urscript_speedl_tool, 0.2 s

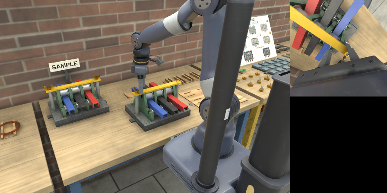R -16 468 909, 0 100 0, -10 0 -100, 51. Base. Camera 633, 0 50 87, 100 0 0

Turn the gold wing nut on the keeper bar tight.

speedl(in_tool([-0.073, 0.038, -0.002, 0.00, 0.00, 0.00]), a=5)
rq_move(134)
set_base([0.000, 0.000, 0.00])
